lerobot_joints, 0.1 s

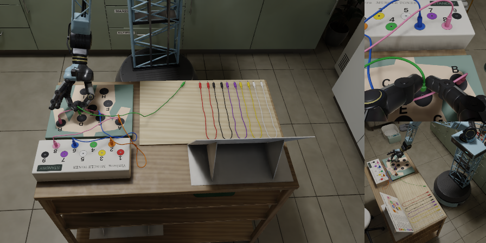R joints 36 65 -3 98 -35 -33 105, 769 -446 899, 71 -18 -68, -23 -97 1, 1, tips 0 -16 175, 30 96 176, 0 9 178, -30 94 176. Torso joints 705. Base. Camera 1691 -246 1970, -58 16 -80, 19 98 6
{"j1.pos": 35.9, "j2.pos": 65.2, "j3.pos": -2.5, "j4.pos": 97.8, "j5.pos": -35.0, "j6.pos": -33.2, "j7.pos": 104.8, "grip.pos": 1, "thumb_x.pos": 0.0, "thumb_y.pos": -15.6, "thumb_z.pos": 175.4, "index_x.pos": 30.3, "index_y.pos": 95.9, "index_z.pos": 176.2, "middle_x.pos": 0.0, "middle_y.pos": 9.2, "middle_z.pos": 177.7, "ring_x.pos": -30.3, "ring_y.pos": 94.2, "ring_z.pos": 175.9, "t1.pos": 704.9, "forward.pos": 0.0, "left.pos": 0.0, "turn_left.pos": 0.0}

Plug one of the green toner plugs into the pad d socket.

{"j1.pos": 35.4, "j2.pos": 66.5, "j3.pos": -3.3, "j4.pos": 98.0, "j5.pos": -33.3, "j6.pos": -35.4, "j7.pos": 103.0, "grip.pos": 0, "thumb_x.pos": 0.0, "thumb_y.pos": -9.1, "thumb_z.pos": 172.8, "index_x.pos": 30.3, "index_y.pos": 95.8, "index_z.pos": 176.2, "middle_x.pos": 0.0, "middle_y.pos": -2.5, "middle_z.pos": 172.6, "ring_x.pos": -30.3, "ring_y.pos": 94.8, "ring_z.pos": 176.0, "t1.pos": 704.9, "forward.pos": 0.0, "left.pos": 0.0, "turn_left.pos": 0.0}
